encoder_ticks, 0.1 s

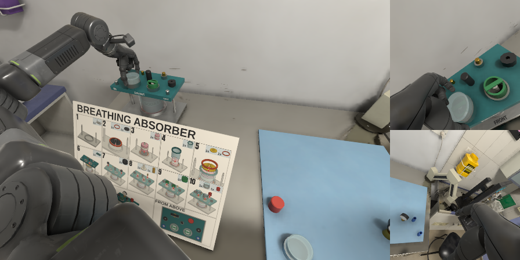R joints 123 65 -61 93 89 -115 28, 363 -386 484, 0 0 -100, 100 0 0, 96, tips 15 -12 123, 21 106 124, 4 106 125, -13 107 122, -28 104 102. L joints 117 97 -104 85 77 -67 14, 378 666 185, 0 0 -100, -90 -43 0, 49, tips 15 -3 124, 15 -90 125, 6 -43 74, -10 -41 66, -21 -39 60. Torso joints 372. Base. Head 41 45. Camera 52 55 545, 53 46 -71, 66 -75 0
3447,2784,1355,3106,3066,736,2364,96,15,-12,123,21,106,124,4,106,125,-13,107,122,-28,104,102,3384,3151,861,3011,2924,1290,2207,49,15,-3,124,15,-90,125,6,-43,74,-10,-41,66,-21,-39,60,372,0,0,2048,2517,2561

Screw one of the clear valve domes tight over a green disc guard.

3447,2783,1355,3106,3066,736,2365,96,15,-12,123,21,106,124,4,106,125,-13,107,122,-28,104,102,3378,3124,862,2953,2942,1301,2181,49,15,-3,125,16,-90,125,6,-43,74,-10,-41,65,-21,-39,60,372,0,0,2048,2517,2561
